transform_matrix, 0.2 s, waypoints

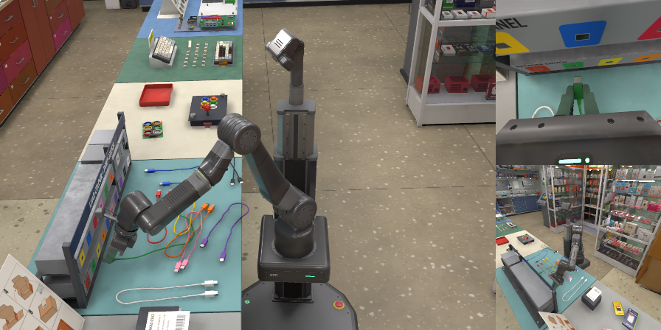R 371 -570 81, 3 -50 -87, -100 -7 0, 15. Base. Camera 1596 -13 1228, -83 -8 -54, -8 100 -3
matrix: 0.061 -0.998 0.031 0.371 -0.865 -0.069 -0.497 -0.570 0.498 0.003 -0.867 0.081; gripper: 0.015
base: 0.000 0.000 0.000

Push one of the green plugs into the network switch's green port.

matrix: 0.066 -0.997 0.037 0.378 -0.862 -0.076 -0.501 -0.582 0.502 0.001 -0.865 0.063; gripper: 0.000
